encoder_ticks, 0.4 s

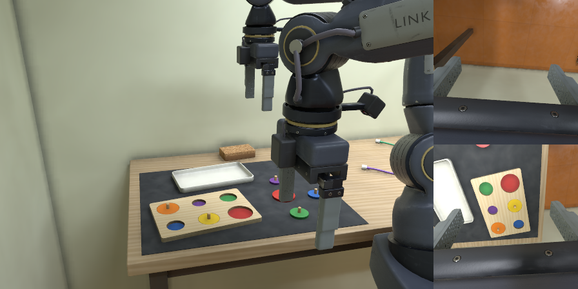R joints 20 -5 -1 90 -19 88 -22, 323 -425 1088, 0 0 -100, 0 100 0, 110. L joints -47 34 1 87 -14 75 53, 371 -72 1012, 0 0 -100, 0 100 0, 110. Torso joints 453. Camera 572 325 1273, -19 -92 -35, -98 21 -1
2277,1991,2033,3069,1835,3047,1799,110,1519,2431,2060,3034,1883,2904,2653,110,453

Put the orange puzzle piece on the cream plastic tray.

2280,2075,2027,3038,1838,2996,1807,76,1519,2431,2060,3033,1883,2905,2652,110,453
